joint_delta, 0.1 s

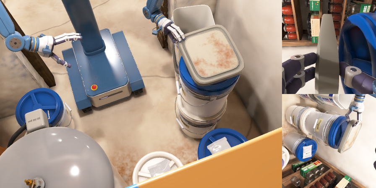R joints 141 8 112 68 -53 -163, 518 -70 1055, 9 79 -60, -26 60 76, 126, tips 0 -75 146, 12 74 147, -12 74 147. L joints 91 34 110 -17 101 -8, 515 432 866, 94 30 -14, -14 -1 -99, 25, tips 0 18 143, 12 -24 147, -12 -23 147. Torso joints 776. Camera 1345 49 2024, -47 8 -88, 33 94 -9

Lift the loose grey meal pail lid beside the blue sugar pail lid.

R501500501500501499500t500500500i500500500m500500500 L495495497505509501485t500472487i500530487m500529487
